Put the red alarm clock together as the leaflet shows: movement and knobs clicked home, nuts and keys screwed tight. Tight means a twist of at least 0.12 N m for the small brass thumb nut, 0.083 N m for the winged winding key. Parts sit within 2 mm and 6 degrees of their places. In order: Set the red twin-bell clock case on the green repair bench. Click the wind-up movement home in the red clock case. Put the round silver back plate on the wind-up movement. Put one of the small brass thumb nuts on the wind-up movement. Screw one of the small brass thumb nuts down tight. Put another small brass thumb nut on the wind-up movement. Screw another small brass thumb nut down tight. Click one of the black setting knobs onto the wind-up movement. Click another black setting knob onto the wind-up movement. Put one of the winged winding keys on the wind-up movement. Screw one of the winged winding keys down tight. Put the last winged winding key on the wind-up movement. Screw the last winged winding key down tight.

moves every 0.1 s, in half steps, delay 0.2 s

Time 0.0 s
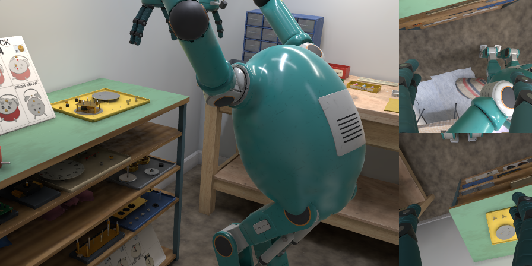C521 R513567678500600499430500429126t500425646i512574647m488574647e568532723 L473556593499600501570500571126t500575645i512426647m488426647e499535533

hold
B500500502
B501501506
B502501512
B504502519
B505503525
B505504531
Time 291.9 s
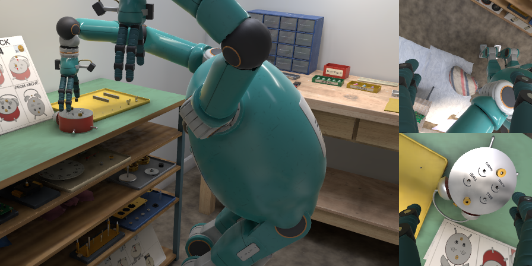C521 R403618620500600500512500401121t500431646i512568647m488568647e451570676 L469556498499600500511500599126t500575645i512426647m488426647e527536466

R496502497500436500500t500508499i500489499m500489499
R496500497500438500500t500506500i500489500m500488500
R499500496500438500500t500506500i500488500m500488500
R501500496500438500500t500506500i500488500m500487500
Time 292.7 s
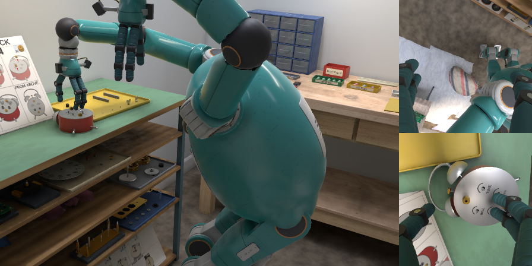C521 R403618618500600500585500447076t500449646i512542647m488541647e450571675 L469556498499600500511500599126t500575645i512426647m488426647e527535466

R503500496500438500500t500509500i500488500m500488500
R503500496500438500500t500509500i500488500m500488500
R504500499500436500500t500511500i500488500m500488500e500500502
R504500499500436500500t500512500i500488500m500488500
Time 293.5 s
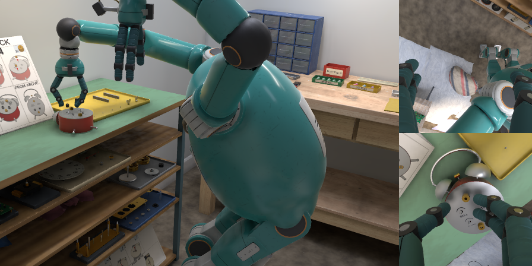C521 R405618617500600500591500542026t500475646i512518647m488517647e450574675 L469556498499600500511500599126t500575645i512426647m488426647e527535466

R506498503500442500500t500513495i500487496m500487496
R504500503500464500500t500503499i500498499m500498499
R500500500500486500500t500515495i500491497m500491497
Rt500498502i500505502m500505502
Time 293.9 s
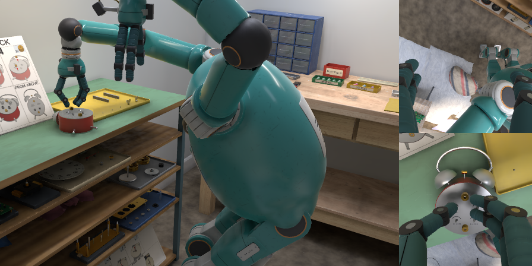C521 R406618617500600500572500569008t500485643i512510645m488510645e450573676 L469556498499600500511500599126t500575645i512426647m488426647e527535466

Rt500502500i500498500m500499500
Rt500495503i500505502m500489494
Rm500480489
Rm500481489
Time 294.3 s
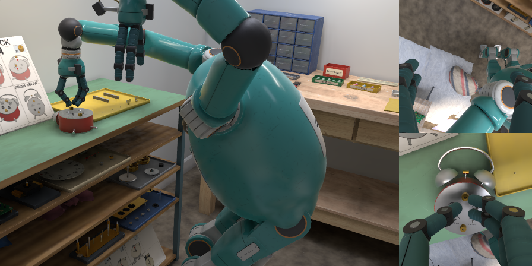C521 R405618617500600500571500570006t500486644i512511645m488509644e450574676 L469556498499600500511500599126t500575645i512426647m488426647e527535466

Rm500487490
Rm500492491
Rm500494492
Rm500495492
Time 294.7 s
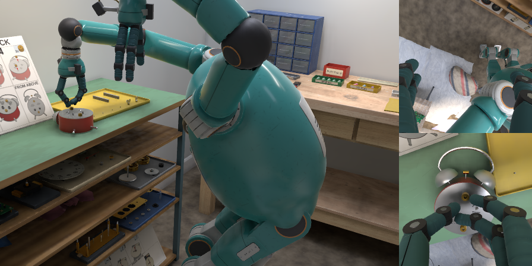C521 R405618617500600500571500570001t500484645i512514646m488490632e450574676 L469556498499600500511500599126t500575645i512426647m488426647e527535466

hold
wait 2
R500504502
R497508504500502498500
R497510504
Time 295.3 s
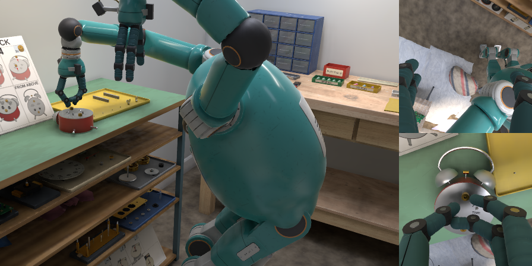C521 R405619618500600500571500570000t500484645i512514646m488487626e450574676 L469556498499600500511500599126t500575645i512426647m488426647e527535466

R498510502
R500508500
R500506500
R500504500
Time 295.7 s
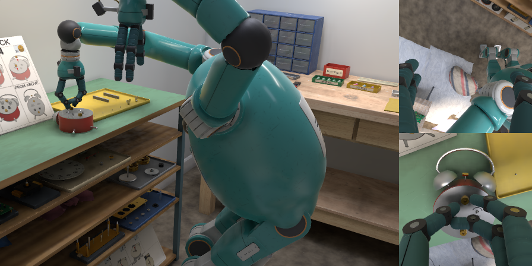C521 R405620618501600500572500570000t500484645i512514646m488487626e450575676 L469556498499600500511500599126t500575645i512426647m488426647e527535466

hold
hold
hold
Rt500521492i500481490
Rt500524490i500480490
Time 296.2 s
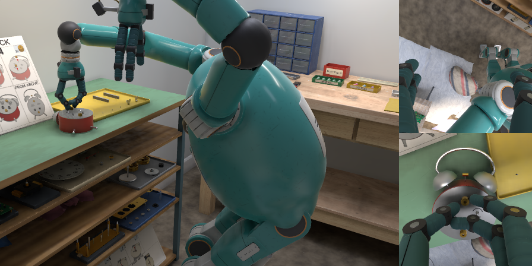C521 R405621618501600500572500570000t500484645i512514646m488487626e450575676 L469556498499600500511500599126t500575645i512426647m488426647e527535466

Ri500480489
Rt500521488i500479487
Rt500528481
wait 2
Ri500476486
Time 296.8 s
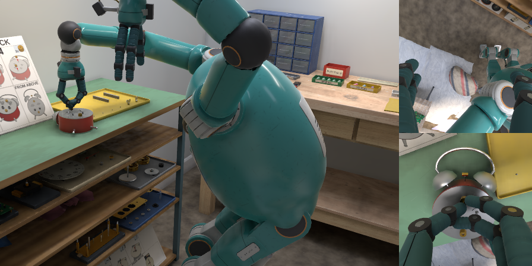C521 R405621618500600500572500570000t500494643i512508643m488490627e450575676 L469556498499600500511500599126t500575645i512426647m488426647e527535466

Rt500526481
hold
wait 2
R498506498500510500500
R494512497500528500500
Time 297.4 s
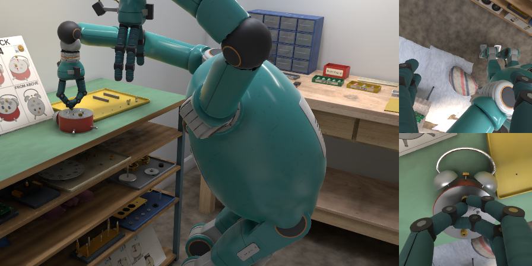C521 R405621618500600500572500570000t500495643i512509643m488490627e450575676 L469556498499600500511500599126t500575645i512426647m488426647e527535466

R492512497500562500500
R492512497500592500500e499496496
R490512499500608500500
R492512501500612500500
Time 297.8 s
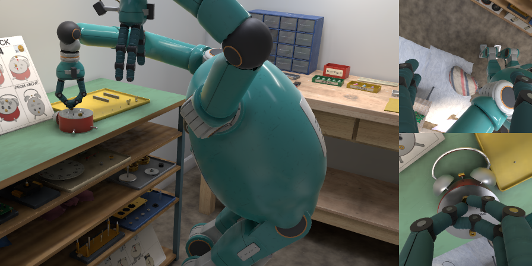C521 R404621617500600500594500534000t500495643i512510643m488490627e450574675 L470556498499600500511500599126t500575645i512426647m488426647e527535466

R492512503500612500500
R493510505498612500500e501500504
R495510505498612500500e503492506
R497512506500612500500
